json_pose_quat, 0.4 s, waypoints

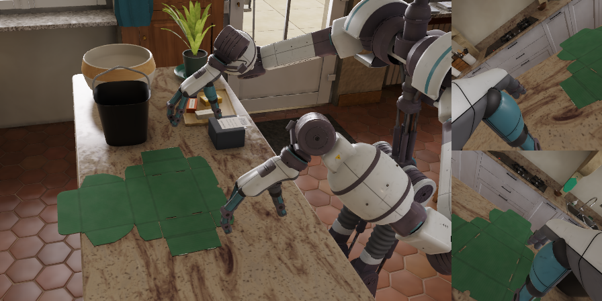R 665 -131 225, 0 0 -100, 100 0 0, 119, tips 21 -14 152, 30 130 154, 6 130 155. L 658 334 207, 0 0 -100, -100 0 0, 119, tips 21 13 152, 30 -130 154, 6 -130 154. Base. Camera 1024 1096 938, -30 -78 -55, -94 33 3
{"right": {"position": [0.665, -0.131, 0.225], "rotation": [0.000, -0.707, -0.707, 0.000], "gripper": 0.119, "thumb": [0.021, -0.014, 0.152], "index": [0.030, 0.130, 0.154], "middle": [0.006, 0.130, 0.155]}, "left": {"position": [0.658, 0.334, 0.207], "rotation": [0.000, 0.707, -0.707, 0.000], "gripper": 0.119, "thumb": [0.021, 0.013, 0.152], "index": [0.030, -0.130, 0.154], "middle": [0.006, -0.130, 0.154]}, "base": [0.000, 0.000, 0.000]}

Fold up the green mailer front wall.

{"left": {"position": [0.659, 0.334, 0.206]}, "base": [0.020, 0.046, -0.020]}
